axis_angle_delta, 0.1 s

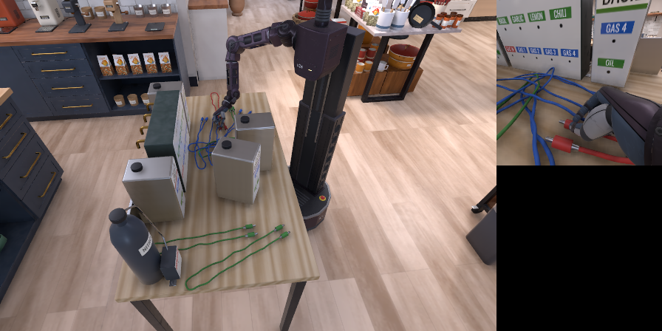R 417 -321 881, 37 54 -75, 84 -53 3, 0, tips 14 32 103, 14 45 104, 5 36 59, -8 34 52, -17 33 48. Base. Camera 1145 716 1830, -47 -52 -71, -74 68 0

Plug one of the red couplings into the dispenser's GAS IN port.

position: 0.0 0.0 1.7; rotation: -0.02 0.97 0.23 0.2; thumb: 0.1 1.8 -0.8; index: 0.3 -1.8 -0.9; middle: 0.0 0.0 -0.3; ring: 0.0 0.0 -0.1; little: 0.1 0.0 -0.1
base: 0.0 0.0 0.0
